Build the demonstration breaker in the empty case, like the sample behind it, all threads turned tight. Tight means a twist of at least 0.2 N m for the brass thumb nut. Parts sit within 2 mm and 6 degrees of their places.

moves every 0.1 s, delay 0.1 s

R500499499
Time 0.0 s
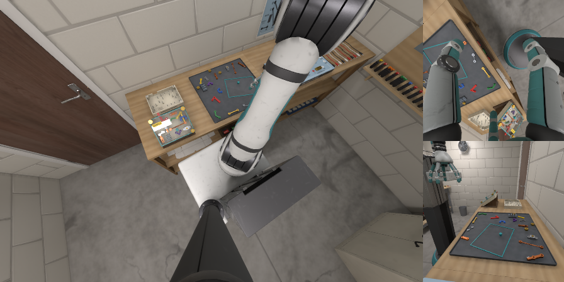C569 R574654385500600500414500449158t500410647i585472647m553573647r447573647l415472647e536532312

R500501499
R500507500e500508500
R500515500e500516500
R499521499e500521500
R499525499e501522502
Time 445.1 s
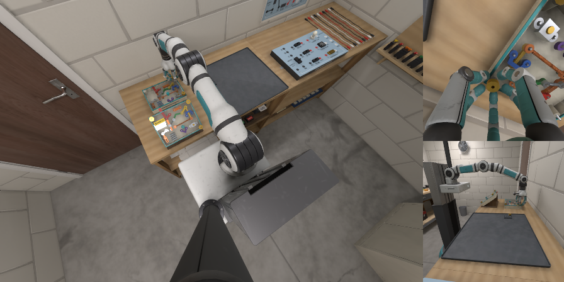C569 R431693445500600500406500465034t500475647i524492647m515520647r485520647l476493647e480601361

R501499499500448500500
R502499499500448500500t500503500i496502500m498498500r502497500l503500500
R502499499500448501500t500505500i495502500m497496500r503496500l505501500
R501499499500456501500t500505500i494502500r503496500
R501499500500476500500t500505500i494502500m497496500r503495500l505502500
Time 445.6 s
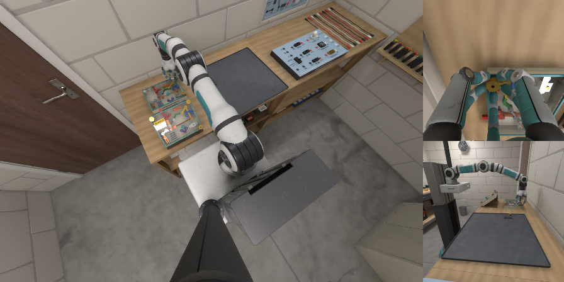C569 R431693445500600500477500403027t500478647i520493647m513518647r487518647l479493647e480601361

Rt500505500i494502500m497496500r503495500l505502500
R501499499t500501500i499500499m497496500r503495500l505502500
Rt500502499i495501498m499498499r502498499l503500499
R501499499500508500500t500506496i489503494m495494495r505493495l508502495
R502499499500528500500t500510495i485504492m493491493r507491493l511504493
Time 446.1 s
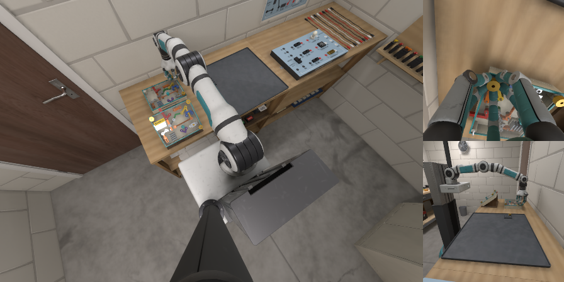C569 R431693446500600500488500401021t500481647i519495648m511515647r489515648l482494648e480601361

R501499499500546500500i486504493l511503494
R501498499500552500500i486504492r507490493l512503493
R501498499500552500500t500510494i484505491m492490493r508489492l514503492
R502498499500553500500t500511494i483505490m491489492r509488491l516503491
R502498499500553500500r509488492l515502492
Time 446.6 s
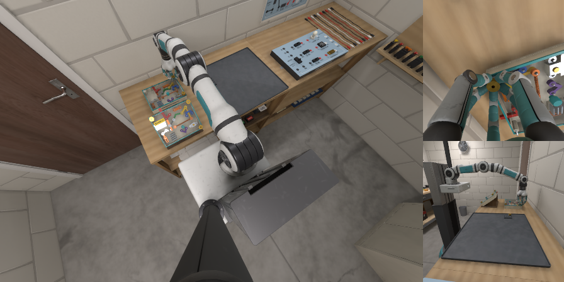C569 R431693445500600500417500444019t500482646i517495647m511514646r490514646l482495646e480601361

R502498499500553500500
R502498498500553500500i483504491
R501498498500552500500
R501498499500552500500
R502498498500553500500
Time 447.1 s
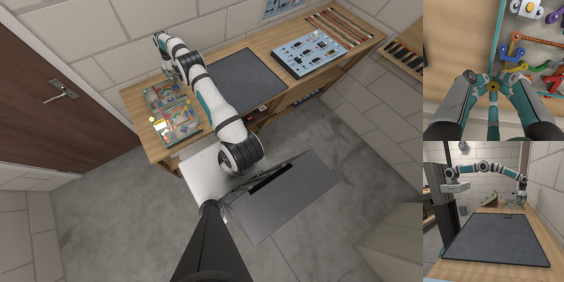C569 R431693445500600500408500540019t500482646i517496647m510514646r489514646l482495646e480601360

R502498498500553500500
R502498498500553500500
R502498498500553500500
R501498498500552500500m491489493l516501492
R501498498500552500500
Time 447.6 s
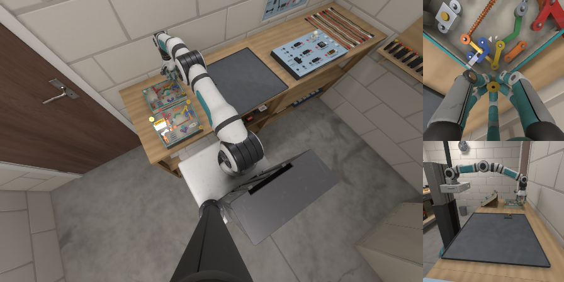C569 R431693445500600500484500599019t500482646i517496647m510514646r490514646l482495646e480600360

R501498498500553500500
R501498498500553501500
R501498498500552501500
R501498498500552500500
R501498498500553500500
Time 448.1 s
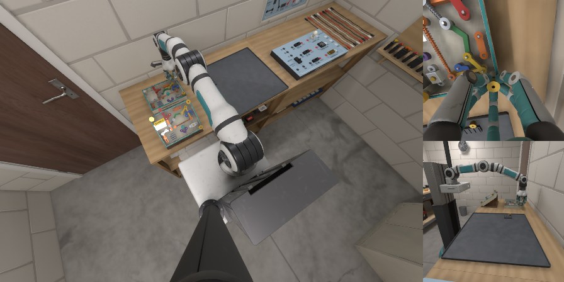C569 R431693445500600500574500568019t500482646i517496647m510514646r490514646l483495646e480600360

R501498498500553500500
R501497498500553500500
R501497498500553500500
R501498498500552501500
R501497499500552501500i482503491m490489492
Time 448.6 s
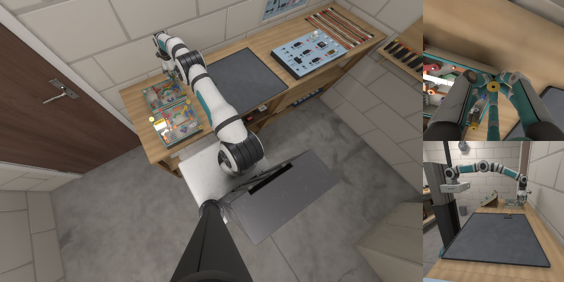C569 R431693445500600500597500474019t500482646i517496647m511514646r490514646l483495646e480600360

R501497499500549500500t500508496i486502493m492492494r507491494l512501494
R501497499500530500500t500503499i495501498m497497498r502497498l504501498
R501497499500505500500t500500499i501500500m501500500r500501500l500500499
R500498499500478500500t500500499m501501500l499500500
R500498499500458500500t500499500r500501500
